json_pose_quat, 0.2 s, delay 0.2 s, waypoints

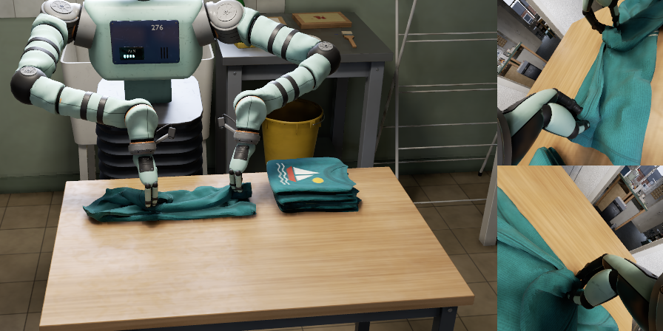R 523 3 50, -21 -2 -98, 97 8 -21, 15, tips 13 26 104, 18 53 105, 3 54 105. L 475 224 46, -16 6 -98, -92 34 17, 0, tips 13 -36 103, 18 -47 105, 3 -45 104. Base. Camera 2079 33 941, -88 12 -46, 12 99 2
{"right": {"position": [0.523, 0.003, 0.050], "rotation": [0.072, -0.674, -0.731, 0.077], "gripper": 0.015, "thumb": [0.013, 0.026, 0.104], "index": [0.018, 0.053, 0.105], "middle": [0.003, 0.054, 0.105]}, "left": {"position": [0.475, 0.224, 0.046], "rotation": [0.049, 0.570, -0.817, -0.073], "gripper": 0.000, "thumb": [0.013, -0.036, 0.103], "index": [0.018, -0.047, 0.105], "middle": [0.003, -0.045, 0.104]}, "base": [0.000, 0.000, 0.000]}

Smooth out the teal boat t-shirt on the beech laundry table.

{"right": {"position": [0.524, 0.004, 0.065], "gripper": 0.030, "thumb": [0.013, 0.016, 0.104], "index": [0.018, 0.063, 0.105], "middle": [0.003, 0.063, 0.105]}, "left": {"position": [0.475, 0.223, 0.046], "rotation": [0.044, 0.570, -0.818, -0.067], "thumb": [0.014, -0.046, 0.099], "index": [0.017, -0.038, 0.101], "middle": [0.003, -0.044, 0.103]}, "base": [0.000, -0.001, 0.000]}
